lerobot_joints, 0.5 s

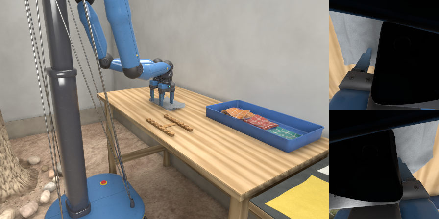R joints -25 11 81 0 -91 -64, 462 -35 33, 0 0 -100, 100 -1 0, 66. L joints -20 9 83 0 -92 -70, 464 75 32, 0 1 -100, -100 1 0, 67. Torso joints 770. Base. Camera -331 -1233 478, 52 79 -32, 84 -54 1
{"right_j1.pos": -25.3, "right_j2.pos": 10.7, "right_j3.pos": 80.8, "right_j4.pos": 0.0, "right_j5.pos": -91.4, "right_j6.pos": -64.2, "right_grip.pos": 70, "left_j1.pos": -20.3, "left_j2.pos": 8.5, "left_j3.pos": 83.5, "left_j4.pos": -0.4, "left_j5.pos": -91.9, "left_j6.pos": -70.4, "left_grip.pos": 71, "t1.pos": 770.4, "forward.pos": 0.0, "left.pos": 0.0, "turn_left.pos": 0.0}

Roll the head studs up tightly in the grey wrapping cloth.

{"right_j1.pos": -25.3, "right_j2.pos": 10.9, "right_j3.pos": 78.4, "right_j4.pos": 0.0, "right_j5.pos": -89.2, "right_j6.pos": -64.3, "right_grip.pos": 70, "left_j1.pos": -20.4, "left_j2.pos": 8.6, "left_j3.pos": 81.1, "left_j4.pos": -0.4, "left_j5.pos": -89.6, "left_j6.pos": -70.3, "left_grip.pos": 71, "t1.pos": 770.4, "forward.pos": 0.0, "left.pos": 0.0, "turn_left.pos": 0.0}
